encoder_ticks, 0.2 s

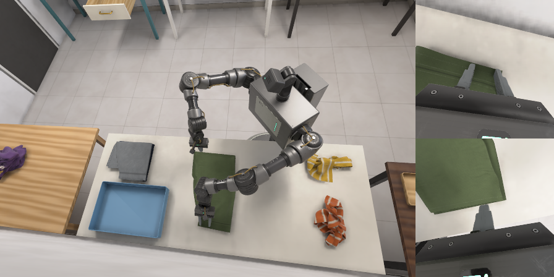R joints 111 17 -112 101 -67 14 -57, 533 -117 913, 5 7 -100, 77 -63 0, 0. L joints 93 3 -125 47 -72 -12 9, 742 266 831, 39 48 -79, 77 -63 0, 44. Torso joints 650. Base. Camera 643 477 2270, -12 -42 -90, -85 51 -12
3313,2244,774,3196,1288,2212,1401,0,3109,2077,629,2580,1234,1909,2147,44,650,0,0,2048

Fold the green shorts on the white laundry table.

3313,2244,774,3196,1288,2212,1401,0,3098,2071,625,2562,1242,1910,2141,44,650,0,0,2048
